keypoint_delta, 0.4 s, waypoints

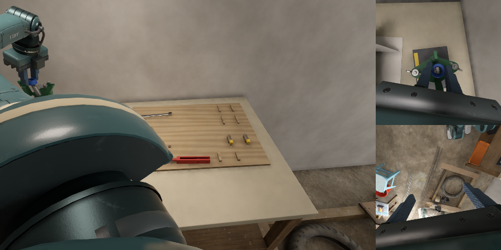R 489 188 -205, 0 100 0, -58 0 81, 110. L -553 289 594, -49 87 12, 24 0 97, 29. Base. Head 54 40. Camera 557, 0 64 76, 100 0 0

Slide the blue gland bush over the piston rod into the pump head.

L499511500500500495502500504 E500500
